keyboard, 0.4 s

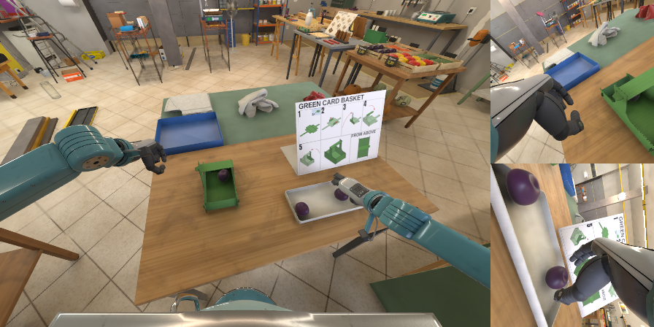R 360 507 320, 35 83 43, -53 -20 82, 68, tips 15 5 124, 21 88 125, 4 88 126. L -259 396 346, 27 96 6, 21 0 -98, 7, tips 17 -31 107, 18 -63 108, 6 -44 75. Base. Head 0 48. Camera 1390, 0 74 67, 100 0 0

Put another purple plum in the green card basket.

R> d4 f25 w6 L> x1
